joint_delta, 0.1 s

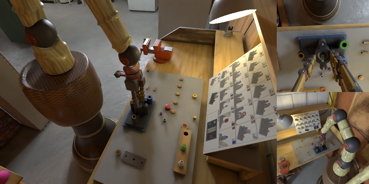R joints 42 6 46 104 1 21 -4, 365 -302 912, 4 -3 -100, 64 77 0, 44. Torso joints 294. Base. Camera 244 -775 1522, 17 65 -74, 94 -34 -8

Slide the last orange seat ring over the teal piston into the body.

R500492496504500508500500 B500500500
